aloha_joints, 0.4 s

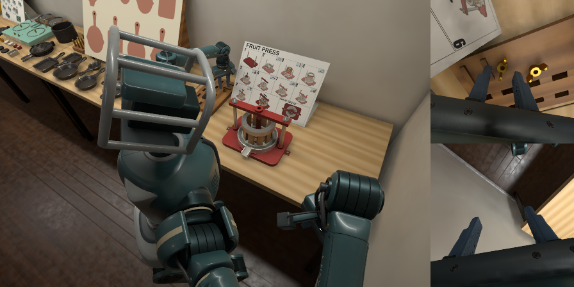R joints 156 70 -116 122 -52 109 -127, 288 -299 357, 1 1 -100, 0 100 1, 69. L joints 81 84 -94 68 -87 78 -102, 373 643 65, -1 1 -100, -100 -9 0, 34. Torso joints 369. Base. Camera 78 -414 896, 12 63 -77, 96 -28 -8
[1.418, 1.473, -1.641, 1.181, -1.510, 1.362, -1.775, 0.31, 2.717, 1.227, -2.022, 2.128, -0.914, 1.906, -2.213, 0.62, 0.369, 0.000, 0.000, 0.000]

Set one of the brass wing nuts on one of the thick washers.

[1.369, 1.456, -1.661, 1.167, -1.487, 1.298, -1.776, 0.00, 2.717, 1.227, -2.022, 2.128, -0.914, 1.906, -2.213, 0.62, 0.369, 0.000, 0.000, 0.000]
